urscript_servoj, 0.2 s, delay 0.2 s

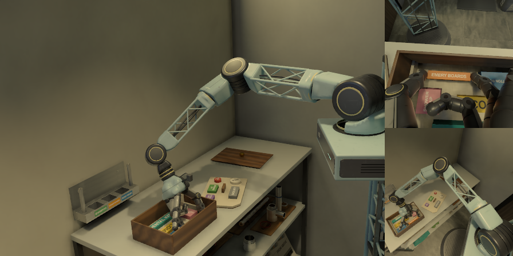R joints 41 84 55 87 -47 73 -37, 637 -8 43, -51 26 -82, 45 89 0, 101, tips 0 -63 177, 30 128 153, 0 62 178, -30 -25 119. Torso joints 679. Camera 395 1313 838, 16 -94 -31, -99 -14 -6
servoj([0.7138, 1.4706, 0.9574, 1.5107, -0.8183, 1.2793, -0.6481])
rq_move(86)
set_thumb([0.000, -0.063, 0.177])
set_index([0.030, 0.128, 0.153])
set_middle([0.000, 0.062, 0.178])
set_ring([-0.030, -0.025, 0.119])
set_torso([0.679])

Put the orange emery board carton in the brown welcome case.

servoj([0.7118, 1.4751, 0.9531, 1.5081, -0.8207, 1.2741, -0.6500])
rq_move(111)
set_thumb([0.000, -0.060, 0.177])
set_index([0.030, 0.129, 0.153])
set_middle([0.000, 0.057, 0.178])
set_ring([-0.030, -0.025, 0.120])
